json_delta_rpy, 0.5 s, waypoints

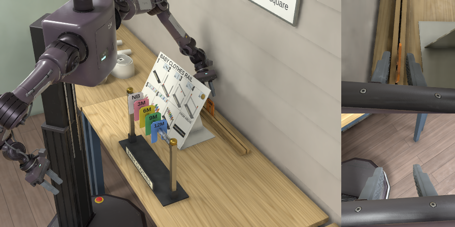R 71 -373 177, 62 17 -77, 26 -97 0, 46. L 434 504 130, 49 -49 -72, -71 -70 0, 24. Base. Camera 899 -1525 1430, -26 78 -56, 95 32 0

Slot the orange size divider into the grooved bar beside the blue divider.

{"right": {"position": {"x": 0.7, "y": -0.1, "z": -0.1}, "rotation": {"roll": 0.1, "pitch": 0.0, "yaw": 0.0}}, "left": {"position": {"x": 4.5, "y": -9.3, "z": -31.1}, "rotation": {"roll": -0.1, "pitch": 0.1, "yaw": 0.1}}}
